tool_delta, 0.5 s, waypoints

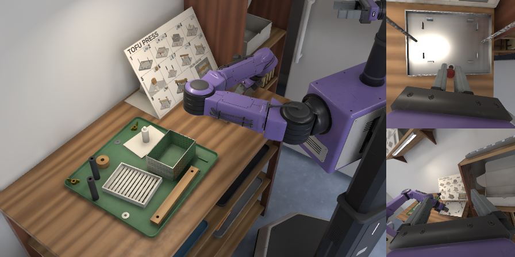R 530 677 1308, -99 7 15, 16 18 97, 94. L 192 977 1209, -29 91 30, 72 0 69, 21. Base. Camera 1055, 0 70 71, 100 0 0

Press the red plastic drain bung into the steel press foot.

R500500500 L500504523500500500479 B500500500
